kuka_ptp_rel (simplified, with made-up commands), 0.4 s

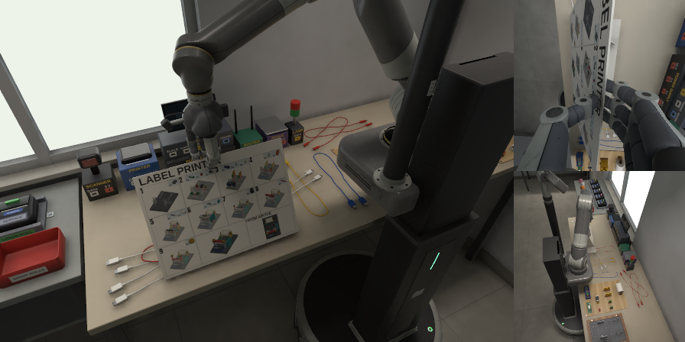R joints -60 26 18 94 -28 72 60, 212 542 277, -1 0 -100, 100 0 -1, 0, tips 0 -12 175, 30 10 178, 0 10 178, -30 9 178. Torso joints 795. Base. Camera -501 703 816, 72 -30 -63, -40 -91 -2

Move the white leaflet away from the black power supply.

PTP_REL {A1 -0.03, A2 0.00, A3 -0.01, A4 0.19, A5 0.06, A6 -0.24, A7 0.14}
GRIP(6.6)
SET_thumb({thumb_x 0.0, thumb_y -12.9, thumb_z 4.2})
SET_index({index_x 0.0, index_y 11.1, index_z 2.6})
SET_middle({middle_x 0.0, middle_y 10.9, middle_z 2.6})
SET_ring({ring_x 0.0, ring_y 9.7, ring_z 2.4})
